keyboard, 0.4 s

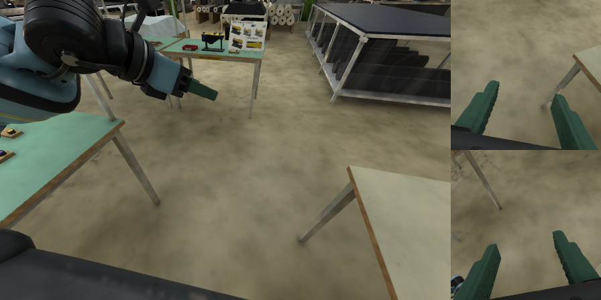R 397 142 219, -53 64 55, 72 0 69, 60. L -51 156 344, 63 57 52, 64 -1 -77, 60. Base. Camera 544, 0 71 71, 100 0 0

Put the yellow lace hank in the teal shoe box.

B 24 10 -1.7
